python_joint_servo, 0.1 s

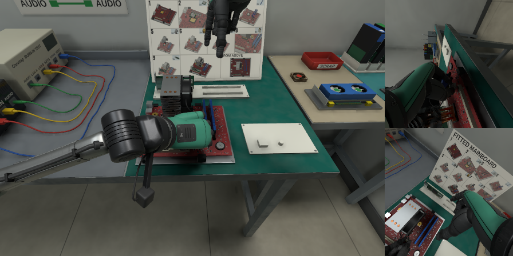R joints 115 27 -83 72 87 -79 40, 642 -62 213, -20 14 -97, 97 17 -18, 67, tips 15 -8 124, 15 103 125, 6 44 74, -10 41 66, -21 39 60. L joints 65 43 -66 125 38 -51 -21, 504 -17 41, 67 -4 -74, -1 100 -7, 0, tips 15 -35 124, 16 -56 126, 6 -45 62, -10 -43 56, -22 -41 51. Torso joints 160. Base. Camera 191 -2 401, 69 -2 -72, -2 -100 1
right.servo_j([2.014, 0.477, -1.441, 1.259, 1.521, -1.373, 0.702])
right.gripper.move(0.067)
right.move_thumb(0.015, -0.008, 0.124)
right.move_index(0.015, 0.103, 0.125)
right.move_middle(0.006, 0.044, 0.074)
right.move_ring(-0.010, 0.041, 0.066)
right.move_little(-0.021, 0.039, 0.060)
left.servo_j([1.137, 0.748, -1.156, 2.185, 0.666, -0.883, -0.373])
left.gripper.move(0.000)
left.move_thumb(0.015, -0.035, 0.124)
left.move_index(0.016, -0.056, 0.126)
left.move_middle(0.006, -0.045, 0.062)
left.move_ring(-0.010, -0.043, 0.056)
left.move_little(-0.022, -0.041, 0.051)
torso.move(0.160)
base.move(0.000, 0.000, 0.000)

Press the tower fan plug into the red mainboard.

right.move_thumb(0.015, -0.009, 0.124)
right.move_ring(-0.010, 0.041, 0.065)
right.move_little(-0.022, 0.039, 0.059)
left.move_thumb(0.015, -0.034, 0.124)
left.move_index(0.016, -0.057, 0.126)
left.move_ring(-0.011, -0.043, 0.055)
left.move_little(-0.021, -0.041, 0.051)
